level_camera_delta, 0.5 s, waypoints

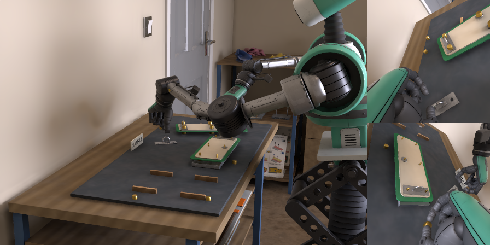R 185 526 1971, 0 100 0, -79 0 -61, 2, tips 18 33 107, 18 57 108, 6 44 63, -10 42 56, -22 41 51. L -61 549 1913, 0 100 0, 25 0 -97, 11, tips 17 -29 106, 17 -66 108, 6 -43 74, -10 -40 66, -22 -39 60. Base. Camera 600, 0 26 97, 100 -1 0

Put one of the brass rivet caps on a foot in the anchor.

R487513408499474500499t500506496i502492496m500500500r500500500l500500500 L500500500499501501501t501500500i500500500m500500500r500500500l500500499 B500500500
